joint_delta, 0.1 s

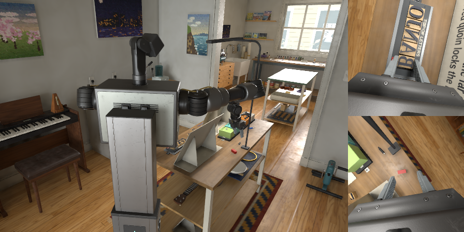R joints 97 58 -126 86 -59 -13 -4, 535 -569 172, 18 -27 -95, -84 -54 0, 58. L joints 70 -10 -114 63 -42 -26 -53, 549 -111 40, 37 -24 -90, -54 -84 0, 41. Torso joints 879. Base. Camera -956 -242 893, 92 8 -38, 9 -100 1

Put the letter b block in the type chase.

L499500499498501501499515 B500500500
